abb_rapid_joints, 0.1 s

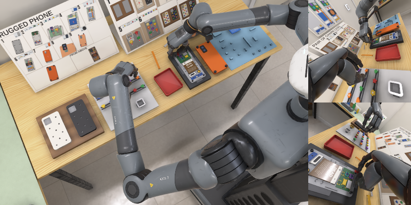R joints 53 50 -62 101 82 -48 -20, 569 -39 42, 1 4 -100, 29 96 4, 0, tips 17 36 108, 25 54 110, 6 44 65, -13 41 59. L joints 19 50 -12 108 83 -70 -31, 560 211 104, 4 -18 -98, -49 86 -17, 21, tips 17 -28 123, 25 -66 125, 6 -65 125, -14 -66 121. Torso joints 630. Base. Camera 62 438 1147, 32 -21 -93, -61 -79 -3
T_ROB_R: MoveAbsJ [52.7,49.7,-62.0,100.7,82.2,-48.4,-20.0], vmax, fine, tool0;
T_ROB_R: g_MoveTo 0.0;
T_ROB_R: Set_thumb [17.3,36.3,107.9];
T_ROB_R: Set_index [24.6,54.4,109.6];
T_ROB_R: Set_middle [5.6,44.1,65.1];
T_ROB_R: Set_ring [-13.4,41.3,58.6];
T_ROB_L: MoveAbsJ [18.8,50.4,-12.0,108.3,83.5,-69.9,-31.2], vmax, fine, tool0;
T_ROB_L: g_MoveTo 20.6;
T_ROB_L: Set_thumb [17.0,-28.3,123.2];
T_ROB_L: Set_index [25.2,-65.7,124.7];
T_ROB_L: Set_middle [5.6,-65.1,124.7];
T_ROB_L: Set_ring [-14.3,-66.1,121.1];
Set_torso [630.1];
Set_base [0.0,0.0,0.0];

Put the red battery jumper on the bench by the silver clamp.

T_ROB_R: MoveAbsJ [57.4,42.0,-60.4,86.6,92.8,-54.6,-37.5], vmax, fine, tool0;
T_ROB_R: Set_thumb [18.3,40.5,105.8];
T_ROB_R: Set_index [24.6,49.9,107.2];
T_ROB_R: Set_middle [5.6,44.1,65.0];
T_ROB_R: Set_ring [-13.2,41.3,58.5];
T_ROB_L: MoveAbsJ [18.8,50.4,-12.0,108.3,83.5,-69.9,-31.3], vmax, fine, tool0;
T_ROB_L: g_MoveTo 20.8;
T_ROB_L: Set_thumb [16.9,-28.8,123.3];
T_ROB_L: Set_index [24.9,-65.9,124.8];
T_ROB_L: Set_middle [5.6,-65.0,124.5];
T_ROB_L: Set_ring [-14.6,-66.1,121.2];
